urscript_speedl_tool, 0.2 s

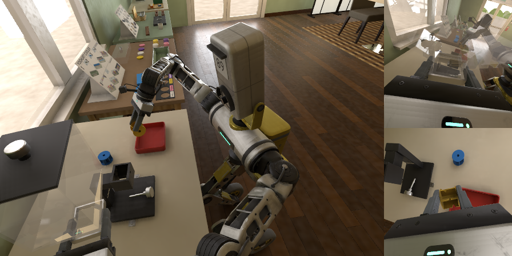R -273 525 602, -46 82 -34, -50 8 86, 40. L -268 449 189, -29 17 94, 95 0 30, 66. Base. Camera 700, -4 68 73, 100 7 0

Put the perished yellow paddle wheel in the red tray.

speedl(in_tool([-0.110, 0.122, 0.040, -0.41, -0.16, 0.50]), a=5) # right
rq_move(187) # right
speedl(in_tool([0.000, 0.000, 0.000, 0.00, 0.00, 0.00]), a=5) # left
rq_move(126) # left
set_base([0.000, 0.000, 0.00])
